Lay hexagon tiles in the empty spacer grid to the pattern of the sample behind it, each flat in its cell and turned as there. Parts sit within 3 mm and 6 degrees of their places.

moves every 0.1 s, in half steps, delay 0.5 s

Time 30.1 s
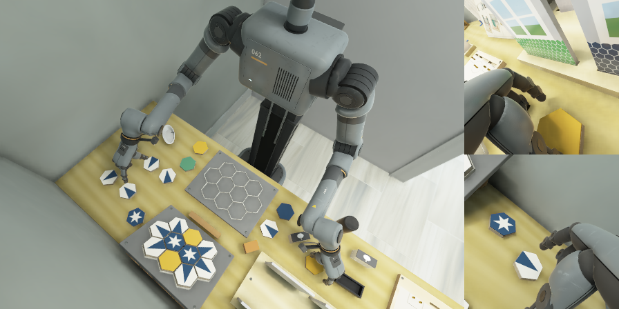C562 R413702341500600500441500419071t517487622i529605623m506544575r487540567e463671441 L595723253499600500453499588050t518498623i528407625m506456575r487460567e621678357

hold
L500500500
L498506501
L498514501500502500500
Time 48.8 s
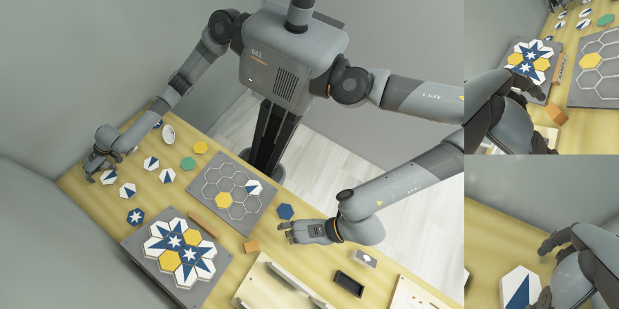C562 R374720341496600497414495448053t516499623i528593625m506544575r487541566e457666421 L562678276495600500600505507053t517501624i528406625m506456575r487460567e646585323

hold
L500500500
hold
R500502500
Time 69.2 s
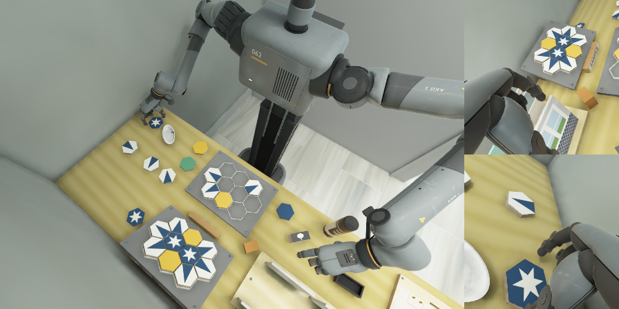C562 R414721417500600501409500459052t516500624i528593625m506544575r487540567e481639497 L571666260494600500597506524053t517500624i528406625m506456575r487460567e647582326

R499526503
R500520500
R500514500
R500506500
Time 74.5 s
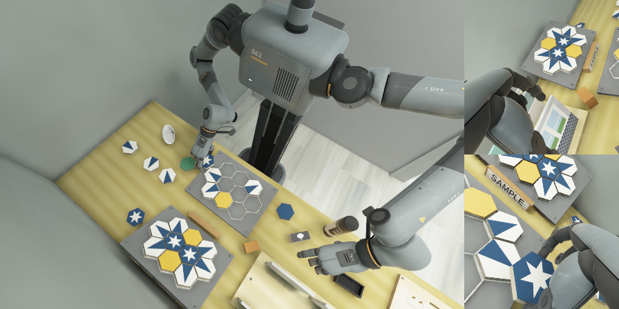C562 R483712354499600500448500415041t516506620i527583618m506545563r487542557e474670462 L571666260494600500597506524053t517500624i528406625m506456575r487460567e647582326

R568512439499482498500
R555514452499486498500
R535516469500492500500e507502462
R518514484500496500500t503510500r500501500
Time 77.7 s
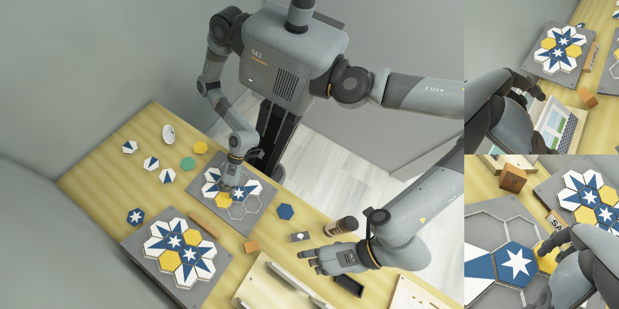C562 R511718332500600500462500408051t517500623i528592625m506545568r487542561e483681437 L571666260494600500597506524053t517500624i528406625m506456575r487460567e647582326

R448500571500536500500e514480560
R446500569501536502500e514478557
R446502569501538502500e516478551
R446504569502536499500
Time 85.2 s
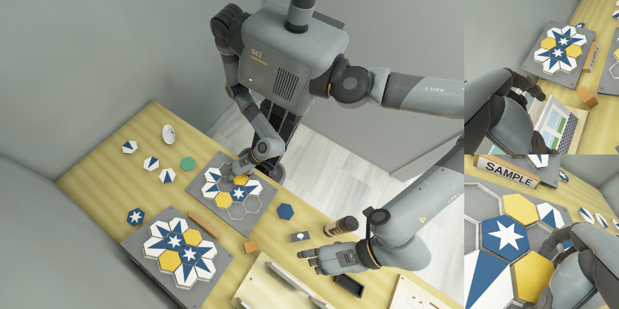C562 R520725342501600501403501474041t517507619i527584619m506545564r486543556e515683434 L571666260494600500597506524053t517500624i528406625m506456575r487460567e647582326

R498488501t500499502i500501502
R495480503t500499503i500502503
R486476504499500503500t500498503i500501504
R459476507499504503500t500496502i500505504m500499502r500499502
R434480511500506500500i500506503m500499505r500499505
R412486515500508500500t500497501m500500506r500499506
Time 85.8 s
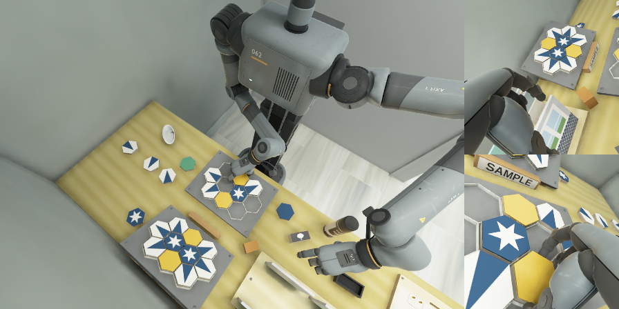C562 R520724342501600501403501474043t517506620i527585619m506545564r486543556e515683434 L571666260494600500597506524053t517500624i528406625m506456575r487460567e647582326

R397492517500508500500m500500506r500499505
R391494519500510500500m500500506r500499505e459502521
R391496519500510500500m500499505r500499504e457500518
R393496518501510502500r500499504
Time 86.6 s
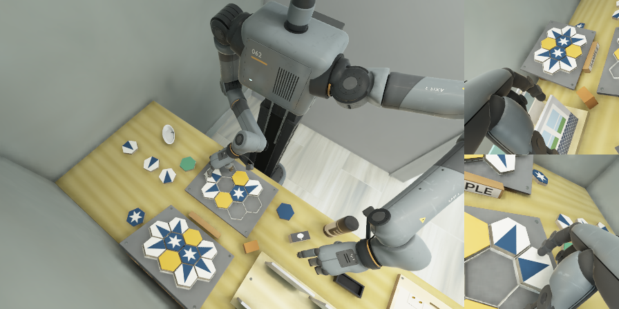C562 R495718347501600500402501481052t516500624i528593625m506544571r487541563e507683439 L571666260494600500597506524053t517500624i528406625m506456575r487460567e647582326

R393500518501510502500e459494502
R391500519500510500500e461494501
R393500518498510501500e463494497
R393500518499510503500e462492496
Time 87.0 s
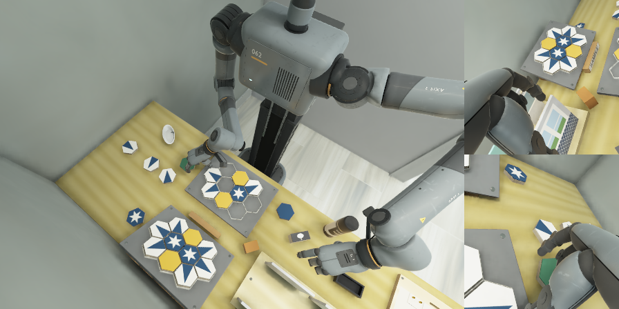C562 R472717351501600500401501488052t516500624i528593625m506543574r487540567e499683443 L571666260494600500597506524053t517500624i528406625m506456575r487460567e647582326

R395502516501508502500
R402504517500508500500
R417506514498508501500
R441510511
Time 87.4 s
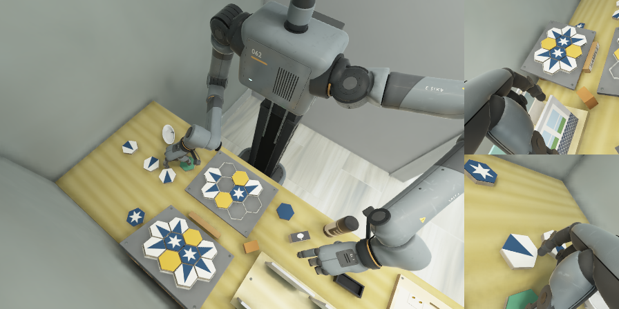C562 R449717354501600500400501495052t516500624i528593625m506543575r487540567e491682443 L571666260494600500597506524053t517500624i528406625m506456575r487460567e647582326

R462512507501504502500
R483510503
R496504500
hold
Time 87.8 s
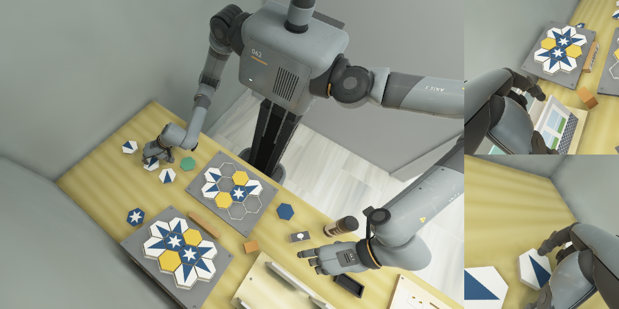C562 R427718358501600501400501502052t516500624i528593625m506543575r487540567e483680441 L571666260494600500597506524053t517500624i528406625m506456575r487460567e647582326

hold
R504512502500502500500
R507526503
R506532501500502500500
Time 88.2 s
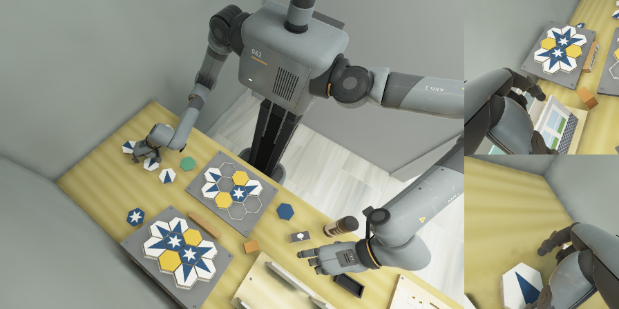C562 R417720360500600501400500505052t516500624i528593625m506543575r487540567e480679440 L571666260494600500597506524053t517500624i528406625m506456575r487460567e647582326

R503530501
R502524499
R502516499
R500508500
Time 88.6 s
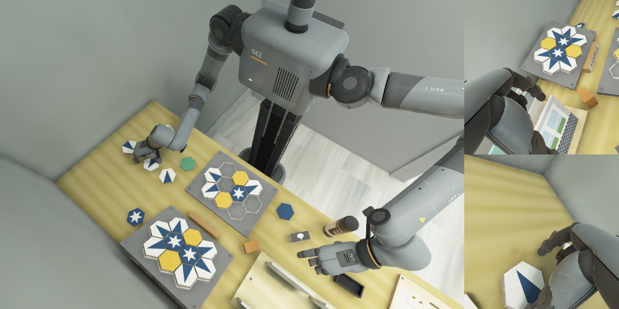C562 R418722360500600501400500506052t516500624i528593625m506543575r487540567e480679440 L571666260494600500597506524053t517500624i528406625m506456575r487460567e647582326

hold
hold
R500502500i500497500
R500504500t501503499i500495497
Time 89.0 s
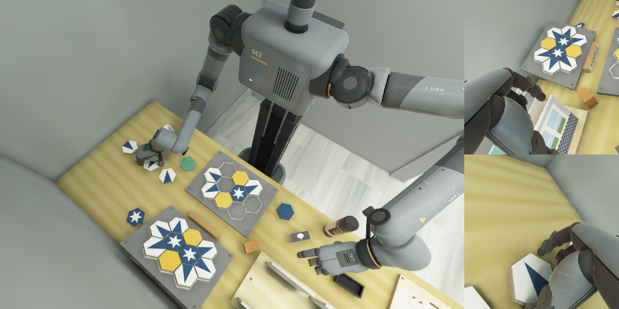C562 R419728360500600501400500506052t516500624i528593625m506543575r487540567e482680440 L571666260494600500597506524053t517500624i528406625m506456575r487460567e647582326

R500506500i500495497
R500508500t501504499i500494493e495498503
Rt501507495i500495493
Rt501508494i500495493
Rt501507493i500495493
Rt500504500i500498501
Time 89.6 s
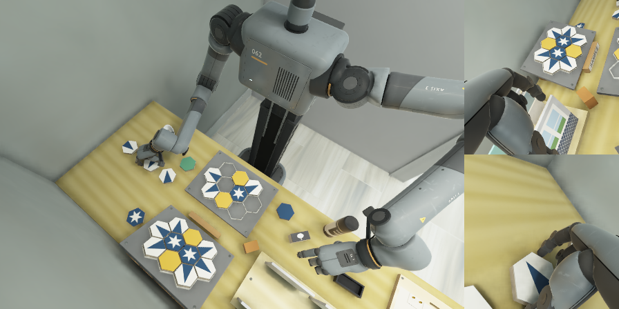C562 R418729360500600501400500506050t516499623i527589624m506543575r487540567e482680440 L571666260494600500597506524053t517500624i528406625m506456575r487460567e647582326

Rt500504504i500494502m500500499r500500498
Rt500508504i499491502m500500497r500500497
R504500502i499490500
R503492501500500500500t500509499i499490497m500500497r500500497
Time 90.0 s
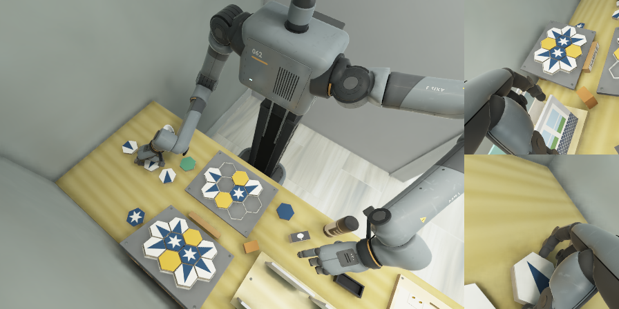C562 R419729360501600501400501506042t517505619i527584615m506543575r487540567e481680440 L571666260494600500597506524053t517500624i528406625m506456575r487460567e647582326

R506476499m500500497r500500497
R523460488500498500500t501510499m500500497
R544456477500496500500i499492499m500500497r500500497
R569464464500492500500
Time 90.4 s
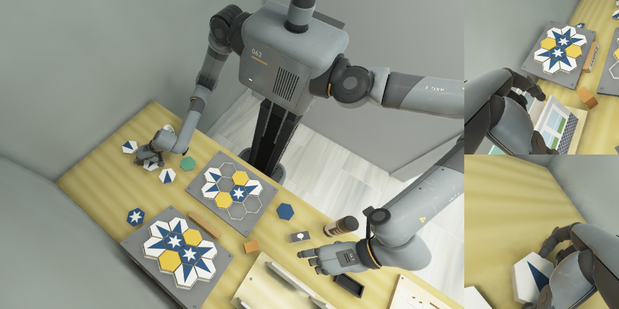C562 R418729360500600500400500506041t517506621i527584617m506544573r487540565e481679440 L571666260494600500597506524053t517500624i528406625m506456575r487460567e647582326

R586476453500490500500t502511500m500500497r500500497e519508481
R593486449500490500500e521508477
R593490449500492500500e525508472
R596494449500490500500t502510500m500501498r500501498e528506469
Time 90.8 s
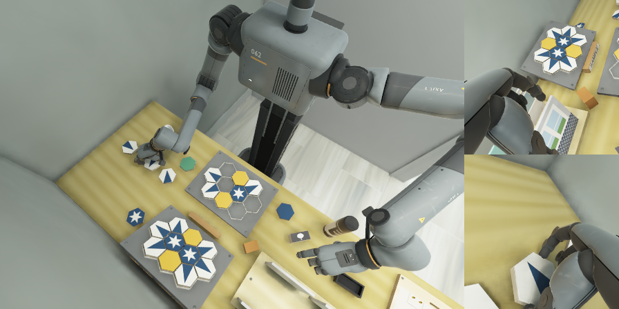C562 R422723358500600500400500505041t515505620i527582615m506544569r487540562e482680440 L570666260494600500597505524053t517500624i528406625m506456575r487460567e647582326

R596494449500490500500e511502469
R594496450500490500500e493498467
R593498449500490500500m500501499r500502499e483496461
R591500450501490497500e497496457
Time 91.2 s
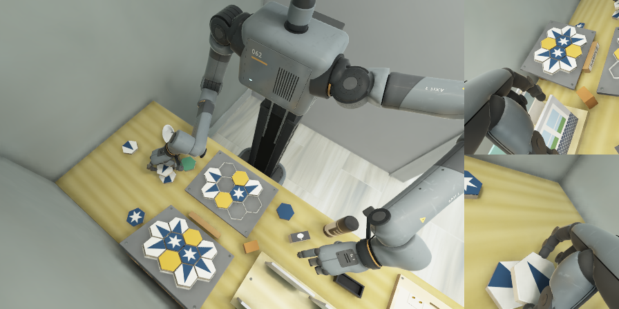C562 R440719348500600500400500499041t516506620i527583616m506544566r487540558e486681436 L571666260494600500597506524053t517500624i528406625m506456575r487460567e647582326

R594498450501490497500e517498452
R596498449500490500500e530498450
R596498449500490500500e535498450
R596500449499490498500e536494449
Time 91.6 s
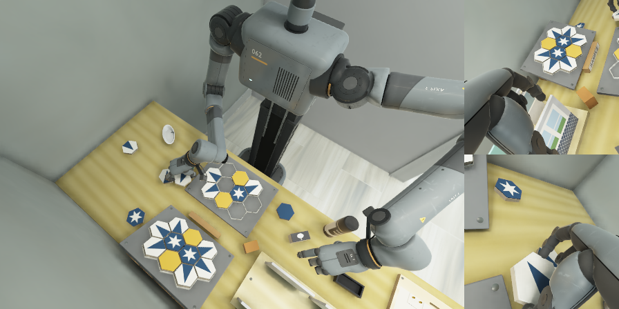C562 R460717337499600500400499491042t516506620i527583616m506545564r487541557e488682429 L571666260494600500597506524053t517500624i528406625m506456575r487460567e647582326

R596500449499490498500e535490447
R593500449500490500500e517484440
R590502451500490500500e498476433
R583504455499492498500e494472433
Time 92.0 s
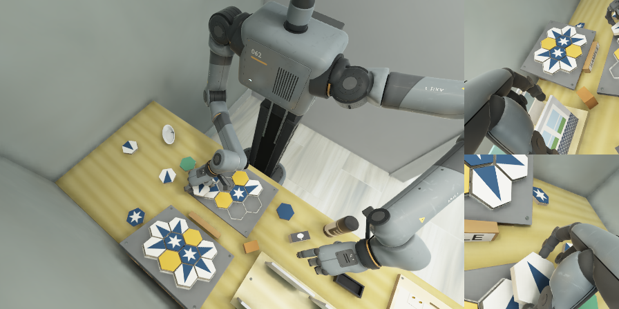C562 R481717326499600501401499484042t516506620i527583616m506545564r486543556e491681420 L571666260494600500597505524053t517500624i528406625m506456575r487460567e647582326

R573506462501494497500e498470440
R553510472501494497500e499476453
R532510483e495484470
R515508493499498498500e495492484
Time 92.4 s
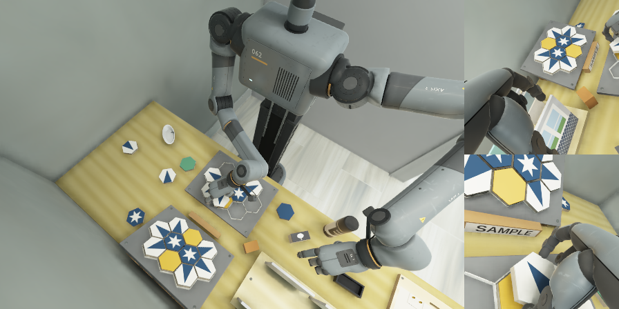C562 R501717315499600500403499477042t516505620i527583616m506545564r486543556e497679407 L571666260494600500597506524053t517500624i528406625m506456575r487460567e647582326

R503502498
hold
hold
R500506500501502497500
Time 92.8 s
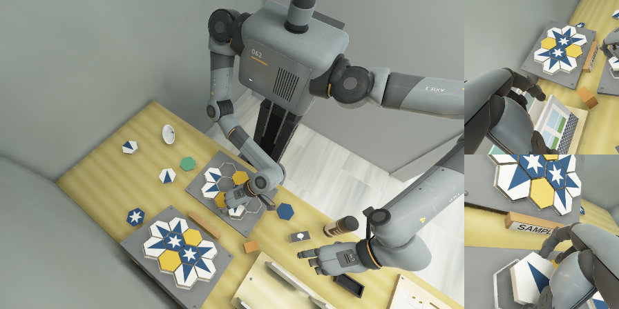C562 R515719307500600501404500472042t516505620i527583616m506545564r486543556e497673395 L571666260494600500597506524053t517500624i528406625m506456575r487460567e647582326

R502512499502504496500e496496493
R502516499502504496500e492494491
R498516501e491494494
R498514501e492494495
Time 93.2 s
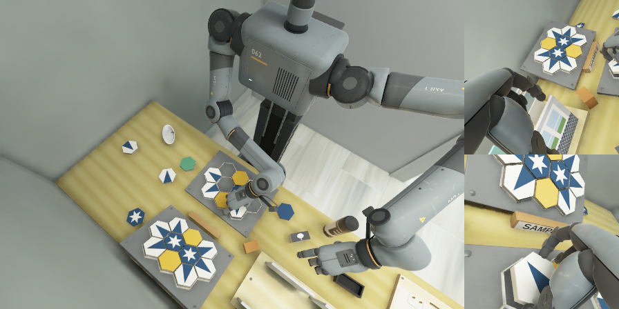C562 R516720307500600500404500472042t516505620i527583616m506545564r486543556e496672393 L571666260494600500597506524053t517500624i528406625m506456575r487460567e647582326

R500512500e491494494
hold
hold
hold
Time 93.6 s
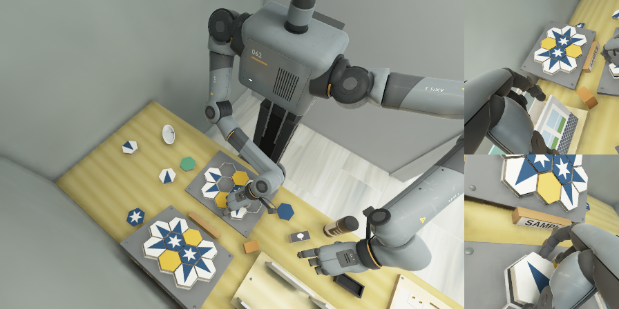C562 R517723307502600502403503474042t516505620i527583616m506545564r486543556e495671391 L571666260494600500597506524053t517500624i528406625m506456575r487460567e647582326

R498498501t501505500i499496499
R498496501t500499500i500499500e490494495
R498492501t500499501i500501501e485492491
R498488501t500498503i500502503e485492491
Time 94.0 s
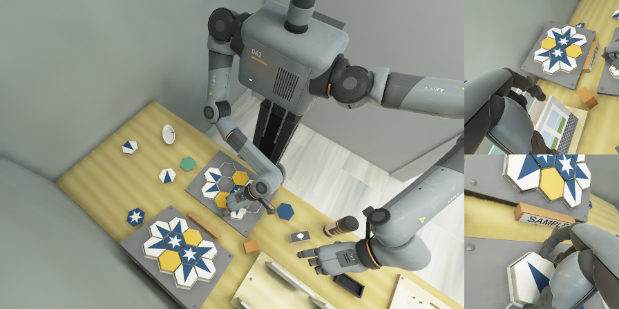C562 R517725307502600501403503474042t516505620i527583616m506545564r486543556e494670390 L571666260494600500597506524053t517500624i528406625m506456575r487460567e647582326

R500480504499500503500t500499504i500502504e480490491
R497472511498500504500t500498503i500504507m500499502r500499502e472490494
R484466531499498503500t500495501i500505506m500499505r500499505e458500512
R466464547501496502500t501497500m500498507r500499505e446508534
R442470558500492500500i500504502m500499507r500499505e431508552
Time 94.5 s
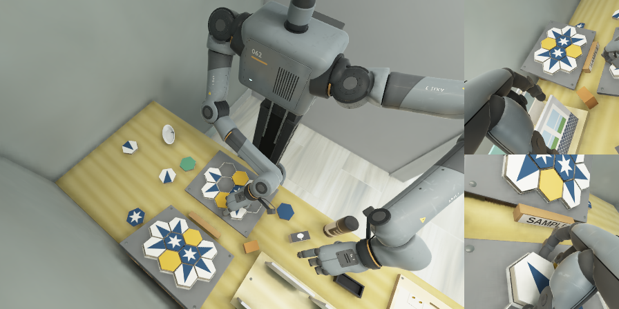C562 R516724307502600501403502474044t516504620i527584616m506545564r486543556e492669390 L571666260494600500597506524053t517500624i528406625m506456575r487460567e647582326

R422476556500488500500m500500506r500499505e428508569
R408482548500486500500r500499505
R402488540503484501500r500499504
R398492529501484502500m500500501
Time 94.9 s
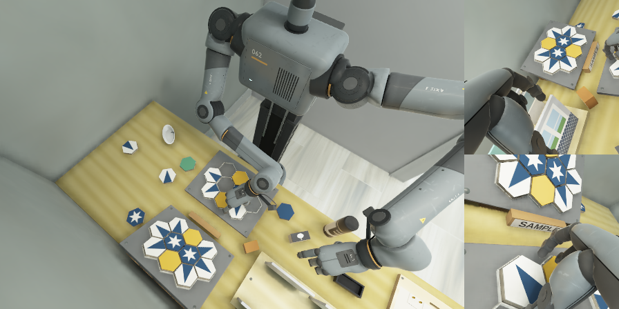C562 R515718309500600500404500474049t516501624i527589623m506544566r487542558e486668390 L571666260494600500597506524053t517500624i528406625m506456575r487460567e647582326

R395494521500484500500
R394496515500484500500e432464557
R394498508500484500500e439458550
R393498499500484500500e447456543
